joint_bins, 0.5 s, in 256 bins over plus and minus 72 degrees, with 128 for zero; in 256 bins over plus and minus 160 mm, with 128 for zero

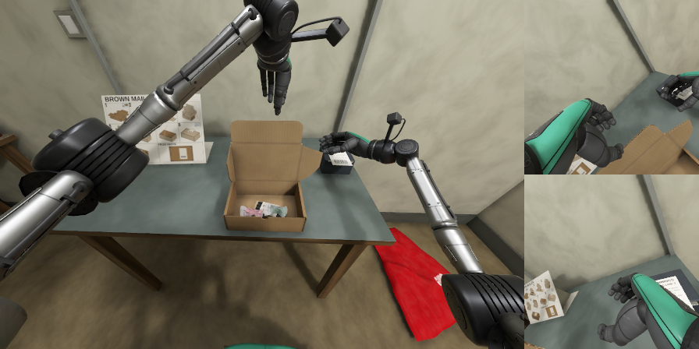R joints 44 27 -9 72 83 -56 23, 673 -187 974, 10 93 -36, 99 -11 -2, 53, tips 15 13 124, 21 81 126, 4 81 125, -12 81 122, -28 83 110. L joints 92 10 -56 80 40 -94 44, 613 -19 1134, 14 2 -99, -98 14 -14, 35, tips 15 -22 124, 21 -72 125, 4 -72 125, -12 -72 122, -27 -74 109. Torso joints 239. Base. Camera 146 4 1298, 75 4 -66, 4 -100 -1

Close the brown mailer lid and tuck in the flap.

128 128 128 128 128 128 128 143 128 128 128 128 128 128 128 128 128 128 128 128 128 128 128 120 132 126 138 125 129 132 56 128 122 128 128 134 128 128 135 128 128 136 128 128 135 128 128 128 128 128
